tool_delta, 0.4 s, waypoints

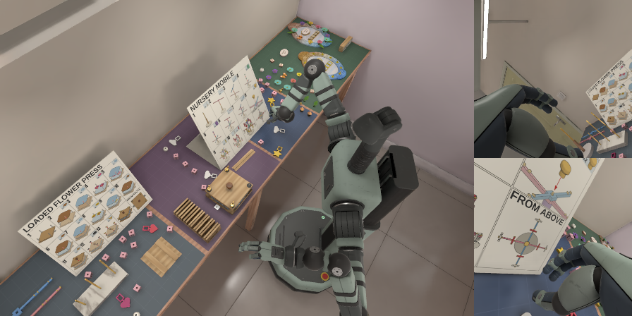R 249 1339 1110, -9 99 12, -17 -13 98, 23, tips 13 22 104, 20 58 106, 5 57 105, -8 34 56. L 84 1022 294, -70 71 8, 70 71 -8, 63, tips 12 -1 105, 20 -77 105, 5 -77 106, -8 -34 55. Base. Camera 1407, 4 84 54, 100 -4 0

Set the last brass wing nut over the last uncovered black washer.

R433632523483495507501t500500500i500500500m500500500r500500499 L500500499500500500501t500500500i500500500m500500500r500500500
